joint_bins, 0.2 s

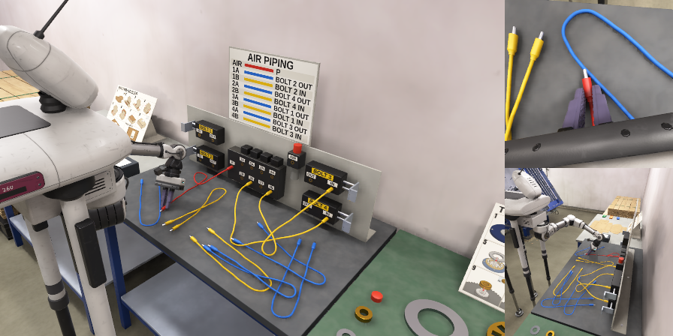R joints -75 96 106 94 -114 -98 142, 603 225 865, -47 -19 -86, -37 93 0, 12. Torso joints 646. Base. Camera -150 -853 1705, 69 57 -46, 65 -76 4

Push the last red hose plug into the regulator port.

128 128 128 129 128 128 128 0 128 128 128 128
